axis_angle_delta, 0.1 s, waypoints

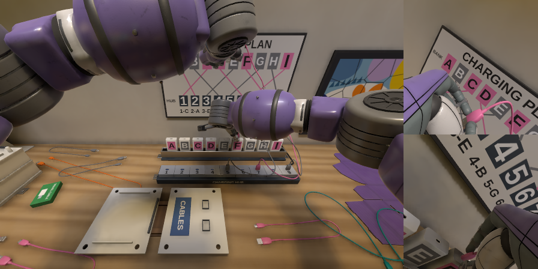R 697 -148 115, 12 -43 -90, 95 -21 23, 5, tips 16 32 125, 16 61 126, 6 44 73, -10 40 66. L 649 -80 401, 67 -61 -42, -67 -74 0, 4, tips 17 -33 106, 18 -59 107, 7 -45 63, -10 -43 56. Base. Head 0 33. Camera 199 0 442, 84 0 -54, 0 -100 0

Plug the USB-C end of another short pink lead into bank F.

right position: 0.0 -0.1 0.0; rotation: 0.00 -0.52 -0.85 0.9; gripper: 0.6; thumb: 0.0 -0.1 0.0; index: 0.0 0.0 0.0; middle: 0.0 0.0 0.2; ring: 0.0 0.0 0.3
left position: 0.0 0.0 0.0; gripper: 0.0; thumb: 0.0 -0.7 -0.3; index: 0.2 0.9 -0.6; middle: 0.0 0.1 0.0; ring: 0.0 0.1 0.0
base: 0.0 0.0 0.0
head: -0.2 0.1
